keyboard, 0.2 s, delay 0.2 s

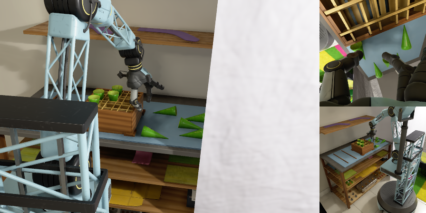R -48 624 1350, 21 97 15, 47 -24 85, 50, tips 0 -37 176, 30 124 157, 0 36 178, -30 123 159. Base. Camera 781, 2 43 90, 100 -4 0

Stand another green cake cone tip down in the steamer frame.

> d7 f21 s16 k4 q6 j1
